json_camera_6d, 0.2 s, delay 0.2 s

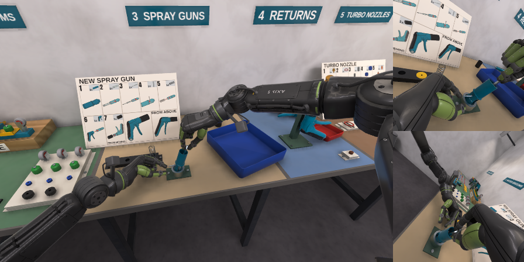R -32 50 565, -30 75 59, -94 -14 -30, 0, tips 16 37 124, 17 54 125, 7 45 63, -10 43 56, -22 41 51. L -116 134 601, 87 26 41, 20 58 -79, 5, tips 15 -33 125, 16 -62 126, 6 -44 74, -10 -40 66, -22 -39 60. Base. Head -11 35. Camera 1283, 0 -81 -58
{"right": {"position": [-0.032, 0.050, 0.565], "rotation": [0.145, 0.644, -0.751, -0.942, -0.142, -0.304], "gripper": 0.000, "thumb": [0.016, 0.037, 0.124], "index": [0.017, 0.054, 0.125], "middle": [0.007, 0.045, 0.063], "ring": [-0.010, 0.043, 0.056], "little": [-0.022, 0.041, 0.051]}, "left": {"position": [-0.116, 0.134, 0.601], "rotation": [0.442, -0.774, -0.453, 0.202, 0.578, -0.791], "gripper": 0.005, "thumb": [0.015, -0.033, 0.125], "index": [0.016, -0.062, 0.126], "middle": [0.006, -0.044, 0.074], "ring": [-0.010, -0.040, 0.066], "little": [-0.022, -0.039, 0.060]}, "base": [0.000, 0.000, 0.000], "head": [-0.199, 0.620]}

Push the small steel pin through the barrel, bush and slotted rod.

{"right": {"position": [-0.031, 0.050, 0.564], "rotation": [0.145, 0.644, -0.751, -0.942, -0.142, -0.304], "gripper": 0.000, "thumb": [0.016, 0.046, 0.122], "index": [0.018, 0.045, 0.122], "middle": [0.007, 0.045, 0.063], "ring": [-0.010, 0.043, 0.055], "little": [-0.021, 0.041, 0.051]}, "left": {"position": [-0.114, 0.135, 0.600], "rotation": [0.442, -0.771, -0.459, 0.201, 0.584, -0.787], "gripper": 0.005, "thumb": [0.015, -0.033, 0.125], "index": [0.016, -0.063, 0.125], "middle": [0.006, -0.044, 0.074], "ring": [-0.010, -0.040, 0.066], "little": [-0.021, -0.039, 0.060]}, "base": [0.000, 0.000, 0.000], "head": [-0.198, 0.620]}
